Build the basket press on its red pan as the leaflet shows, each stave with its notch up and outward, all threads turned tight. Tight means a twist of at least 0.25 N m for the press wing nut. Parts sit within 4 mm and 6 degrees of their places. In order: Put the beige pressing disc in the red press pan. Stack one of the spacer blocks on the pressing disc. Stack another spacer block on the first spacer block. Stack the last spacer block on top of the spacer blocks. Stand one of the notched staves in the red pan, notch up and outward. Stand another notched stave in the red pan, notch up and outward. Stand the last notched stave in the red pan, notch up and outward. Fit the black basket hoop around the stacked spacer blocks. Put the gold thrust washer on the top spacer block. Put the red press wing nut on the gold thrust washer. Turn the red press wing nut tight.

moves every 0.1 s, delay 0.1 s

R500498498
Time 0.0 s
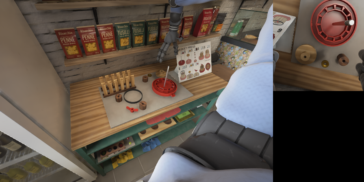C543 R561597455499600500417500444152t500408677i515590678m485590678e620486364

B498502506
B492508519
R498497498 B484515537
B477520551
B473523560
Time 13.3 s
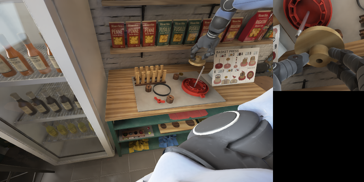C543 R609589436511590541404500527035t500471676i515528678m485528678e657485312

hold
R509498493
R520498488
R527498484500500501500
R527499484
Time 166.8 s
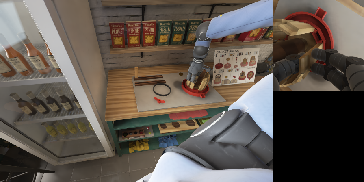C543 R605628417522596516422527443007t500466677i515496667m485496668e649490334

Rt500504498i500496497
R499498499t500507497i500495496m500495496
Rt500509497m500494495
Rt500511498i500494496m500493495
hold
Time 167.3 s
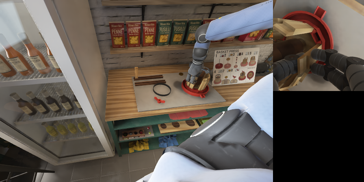C543 R605629417522596516423527443007t500466676i515495665m485496666e649490334

Rt500493501i500506504m500506504
Rt500491500i500508504m500508504
Ri500508505
Rt500494499m500505503
Rt500499499i500501502m500501502
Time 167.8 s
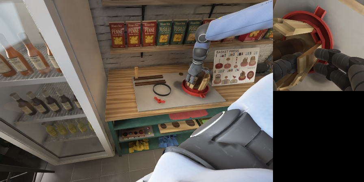C543 R604629417522596516423527443022t500459676i515503670m485503670e649490335

Rt500503499
Rt500507499i500500501m500499501
Rt500509499i500500501m500500501
Rt500507500m500500501
Rt500504502m500500501
Rt500499503
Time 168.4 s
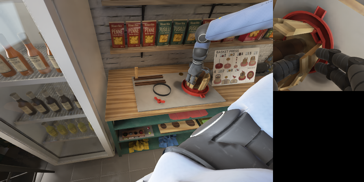C543 R605629418522596516423527443014t500467675i515503672m485503672e649490334

Rt500495502
Rt500493501
R500492499t500496500i500500501
R500480499t500497499m500500501
R499470499t500499498
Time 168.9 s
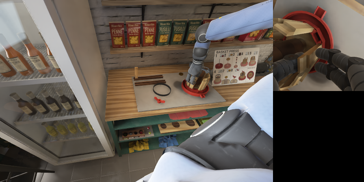C543 R605627417522596516423527443019t500462678i515503673m485503673e648488333

R497467500t500500499i500500501
R487467504500497500500
R471469510500492500500
R459472515499488500500m500501500e484493517
R451476519499486500500e480493523
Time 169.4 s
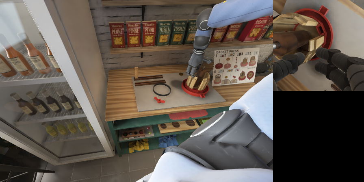C543 R596610421520596518427527437020t500461677i515504674m485503673e643481334

R447478520500484500500e478494525
R446481519500484501500e476494525
R445484519500484501500
R445487520500484501500
R444490521500483501500
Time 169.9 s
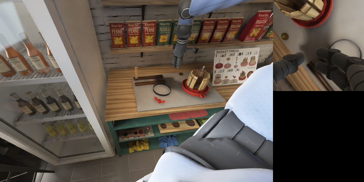C543 R568601433515596522449527418020t500462677i515504674m485504673e627475348

R444495521499483502500
R444500520500483501500
R444505520500484501500
R444509520500484502500
R446512521500484502500
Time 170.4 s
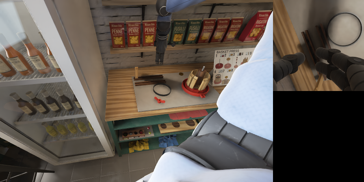C543 R537601444508597523476525406020t500462677i515504674m485504673e606471363

R447515520500484501500
R447518519500484501500
R449522519501484502500
R453525518501485502500
R463525514501489501500e478526527
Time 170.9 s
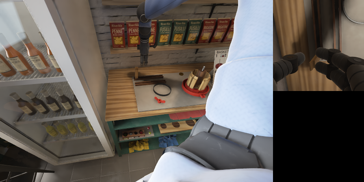C543 R509612456500597523504523403020t500462677i515503674m485504673e582474377

R479524508501494501500e493529522
R492517503501497501500e500520513
R499506500
hold
hold
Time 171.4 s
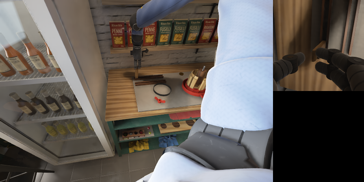C543 R500621459498597524512524404020t500462677i515503674m485504673e580481383

hold
R500506497501500500500
R500513494
R500517495501500500500
R500517497
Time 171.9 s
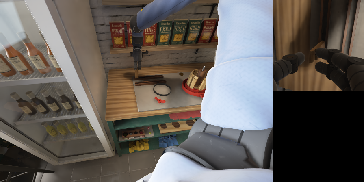C543 R500625458497597525512525404020t500462677i515503674m485504673e580483384

R500517498
R500514499
R500507498
R500501498
hold
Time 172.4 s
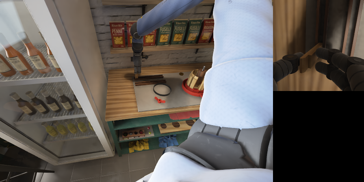C543 R501632458497597525512525404020t500462677i515503674m485504673e579486386

hold
hold
Rt500506500i500495497m500493496
hold
hold
Ri500497497m500496497
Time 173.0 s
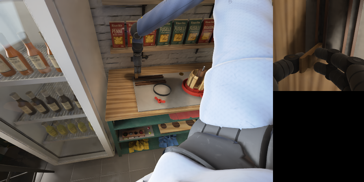C543 R501632458497597525512525404011t500466677i515500671m485499670e579486387

Rt500504500i500497497m500496497
Rt500506500i500496497m500496497
Rt500507499i500495497m500495497
Rt500508498i500494496m500494496
hold
Ri500493496m500493496
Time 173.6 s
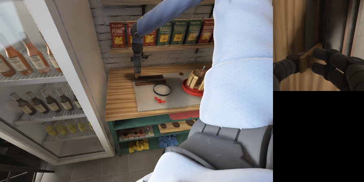C543 R501632458497597525512525404007t500467677i515497669m485497668e579486386

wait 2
R500488498
R500477498
R505471495
R512470490500501500500
R525471482500504500500
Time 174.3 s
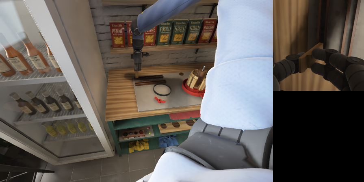C543 R502624456497597525512525404007t500467677i515497669m485497668e584481382

R537473475500506500500
R544476471500506500500
R547478469500507500500
R546481469499507499500
R545483470499507499500e547508475
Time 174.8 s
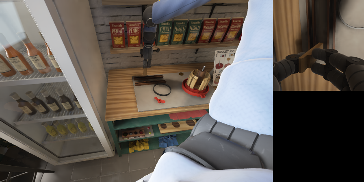C543 R523611443499597526501526403007t500467677i515497668m485497668e609478367

R543486472499506499500
R541489473499506499500
R539491475499506499500
R538493477499506499500
R537495478499506499500e529507476
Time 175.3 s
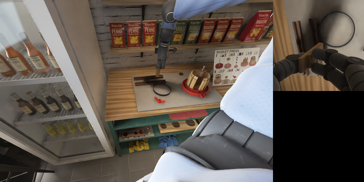C543 R545605429501597525491525404007t500467677i515497668m485497668e632485352

R538497478500506498500e516485469
R541499477500506498500e503463460
R544500477499506499500e499460457
R550501477499507500500e511478458
R554504478500507500500e523496460
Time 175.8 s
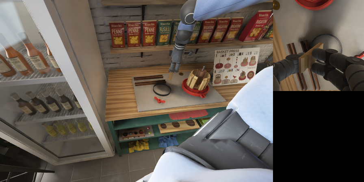C543 R567605418505597524481525405007t500467677i515497668m485497668e638471330

R556508479500507500500e525504463
R556509481499507499500e521503465
R554509482499507499500e516502468
R552510485500507499500e514502472
R549513491500507499500e512504480
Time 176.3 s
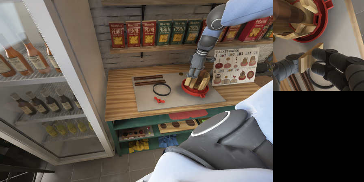C543 R597611408507597523468524408007t500467677i515497668m485497668e648472310

R543515497500505499500e512510490
R528515505500503499500e514519501
R515512509e510519509
R504506506
hold
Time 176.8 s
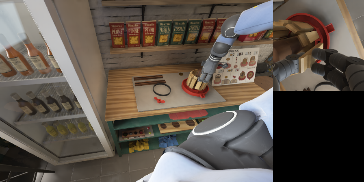C543 R613619409509597522463524410007t500467677i515497668m485497668e653478309

hold
hold
hold
R501503503502501499500
R500508506504502499500
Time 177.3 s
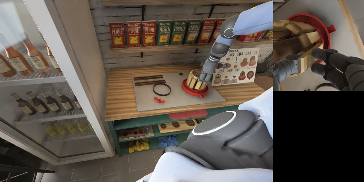C543 R613619409510597523463525411007t500467677i515497668m485497668e653479310

R500513504
R500515500
R499516499
R499514499
R500508498
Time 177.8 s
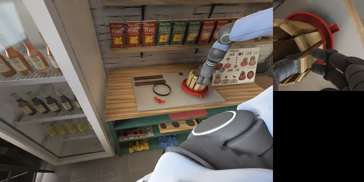C543 R613627411511596525461528412007t500467677i515496668m485497668e655483314

hold
Rt500501500i500499498m500498498
Rt500501499
Rt500493499i500505503m500504503
Rt500493500m500506504
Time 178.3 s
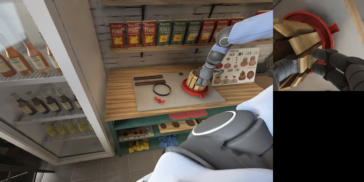C543 R613629411511596526461528412010t500465677i515497668m485497668e655484314

Rt500492500i500505504m500507504
Rt500491500m500504503
Ri500501502
Rt500495501i500501502
Rt500500501m500499501
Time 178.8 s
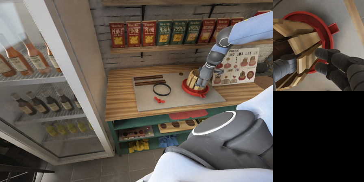C543 R613629411511596526462529412025t500456677i515502673m485503673e655484314

Rt500505500m500499500
Rt500509500
R499499500t500511499
Rt500509499
Rt500504499
Rt500497499
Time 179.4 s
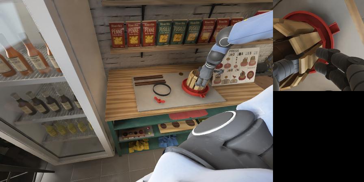C543 R613629411511596526461528412012t500468677i515503673m485502673e655484314

R500497499t500492500
R500487499t500491500
R500476500t500489501
R498469499t500489501
R495467499499502500500t500497501
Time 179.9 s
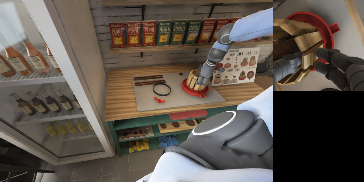C543 R613622411511596526461528412023t500457677i515503673m485502673e654480310

R484467502497505501500t500505500i500501500m500501500
R472470505495509502500t500508499
R458480509494513503500
R449491511494516504500
R447502512495517504500t500502500m500501501e483514552
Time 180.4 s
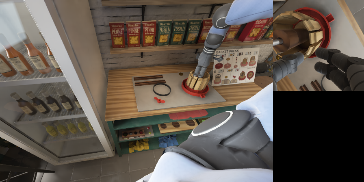C543 R599608414511598517447520418020t500461677i515503674m485503673e647478322

R451508511496516503500t500501500
R454513509496515503500
R457515509497514504500
R460517508497513504500e490529540
R463520508498512504500e492531536
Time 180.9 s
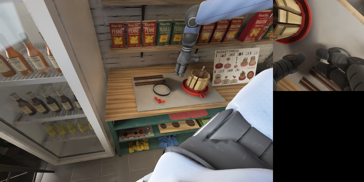C543 R574615420508599507425511435020t500462677i515503674m485504674e638487347

R467524508498511504500
R468526507498510504500
R470530506499510504500e485518528
R473535505499509504500e483514526
R481532504499506504500e487514520
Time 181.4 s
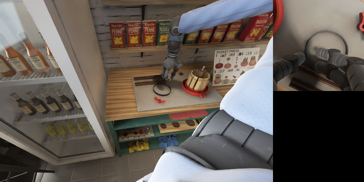C543 R557630424503600501412503452020t500462677i515503674m485504674e629496363

R490525502500503503500e495515513
R497513499e501512506
Re504508501
hold
R499498499
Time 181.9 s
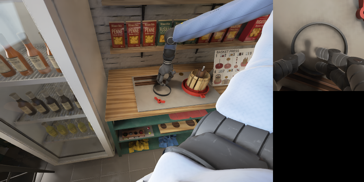C543 R553640425500600500410500456020t500462677i515503674m485504674e628500366

Rt500509500i500519504m500519504
Rt500501500i500527504m500527504
Rt500490500i500533504m500532504
Rt500479500i500532502m500532501
Rt500475500i500534500m500533500
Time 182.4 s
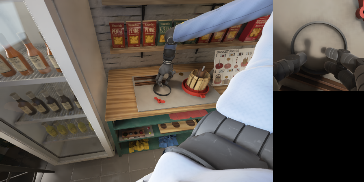C543 R553640425500600500410500456050t500459677i515532678m485532678e628500366

Rt500475500i500527501m500528501
Rt500473500i500531499m500527499
Rt500473499i500531499m500529499
Rt500477500i500526499m500526499
Rt500488500
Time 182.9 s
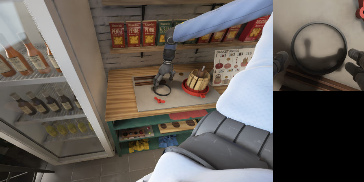C543 R553640425500600500410500455138t500418677i515580679m485577679e628500366

Rt500496501m500508500
Rt500498500i500502500
Rt500497499m500501500
R499505498t500498499
R499513498
